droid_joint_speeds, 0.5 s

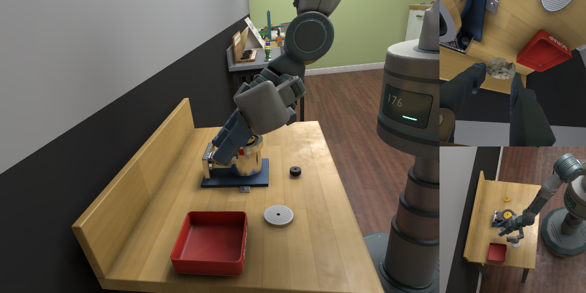R joints -15 46 108 42 -20 -19, 705 120 139, 68 -6 -73, 18 98 8, 49. Torso joints 323. Base. Camera 797 567 389, -18 -88 -45, -96 26 -14

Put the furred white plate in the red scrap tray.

[-0.24, 0.47, -0.83, 1.68, -0.05, -1.31, 0.52, 0.000, 0.000, 0.000, 0.000]
